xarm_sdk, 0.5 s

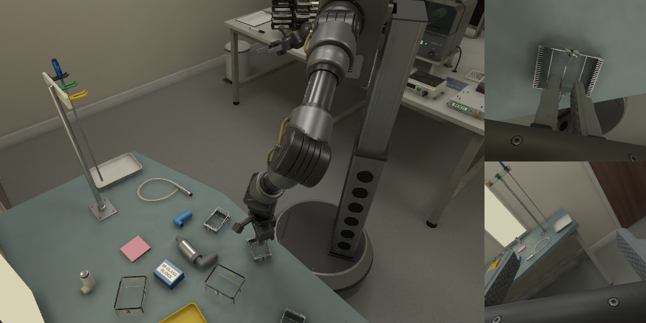R 449 -448 1000, 66 75 -7, 69 -63 -36, 110. L 189 504 787, 5 -7 -100, 59 -80 8, 14. Base. Camera 11 1160 1726, 25 -71 -66, -95 -32 -2
right.set_servo_cartesian([448.6, -448.4, 1000.3, -101.1, -68.7, -30.8])
right.set_gripper_position(850)
left.set_servo_cartesian([188.5, 503.6, 786.7, 175.2, 0.0, 36.2])
left.set_gripper_position(108)
base.move(0.0, 0.0, 0.0)

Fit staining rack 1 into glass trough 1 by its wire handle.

right.set_servo_cartesian([448.7, -448.5, 1000.2, -101.1, -68.7, -30.8])
left.set_servo_cartesian([193.1, 498.3, 786.6, 179.7, 0.0, 35.7])
